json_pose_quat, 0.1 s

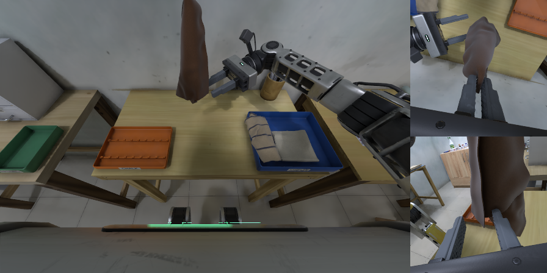R 462 -20 186, -44 87 -24, 89 45 0, 40. L 488 35 394, 18 -1 -98, -3 100 -1, 9. Base. Head 0 56. Camera 111 0 447, 56 0 -83, 0 -100 0
{"right": {"position": [0.462, -0.020, 0.186], "rotation": [0.524, -0.413, -0.671, -0.323], "gripper": 0.040}, "left": {"position": [0.488, 0.035, 0.394], "rotation": [0.088, -0.015, 0.996, -0.004], "gripper": 0.009}, "base": [0.000, 0.000, 0.000], "head": [-0.001, 0.980]}

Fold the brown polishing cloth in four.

{"right": {"position": [0.455, -0.009, 0.183], "rotation": [0.524, -0.414, -0.670, -0.323]}, "left": {"gripper": 0.005}, "head": [-0.003, 0.978]}
